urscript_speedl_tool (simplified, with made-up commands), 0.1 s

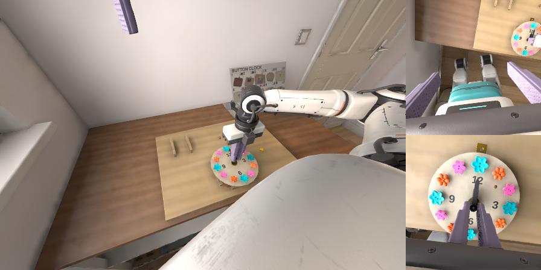R 133 445 329, 0 100 0, 95 0 32, 14. L -139 12 152, 0 100 0, 80 0 60, 128. Base. Camera 543, 0 70 72, 100 0 0

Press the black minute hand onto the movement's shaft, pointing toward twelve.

right: speedl(in_tool([-0.001, 0.003, 0.022, 0.00, 0.00, 0.00]), a=5)
right: rq_move(255)
left: speedl(in_tool([0.000, 0.000, 0.000, 0.00, 0.00, 0.00]), a=5)
left: rq_move(0)
set_base([0.000, 0.000, 0.00])
